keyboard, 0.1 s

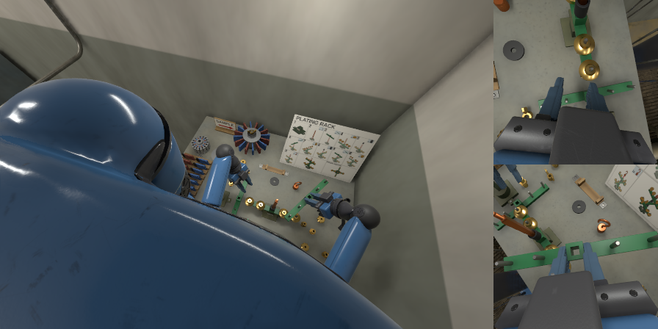R 274 702 214, -40 78 49, 77 -1 64, 26. L -2 778 299, 39 86 -33, -64 0 -77, 39. Base. Camera 1752, 0 88 48, 100 0 0

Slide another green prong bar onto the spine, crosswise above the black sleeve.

R> a16 r8 s5 q4 x10 L> a11 f15 w8 i1 e3 j1
